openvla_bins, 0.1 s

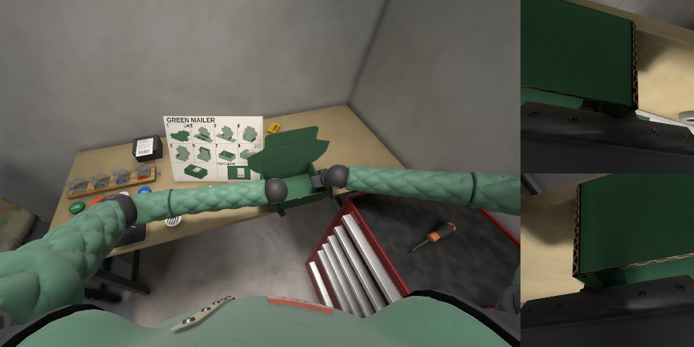R 256 39 940, -13 13 98, -97 21 -15, 9. L 27 96 902, -12 17 98, -96 21 -16, 20. Base. Head -2 52. Camera 793, 0 -61 -79

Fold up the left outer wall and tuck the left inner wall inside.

128 128 128 128 128 128 0 128 128 128 128 128 128 58 128 128 128 128 128
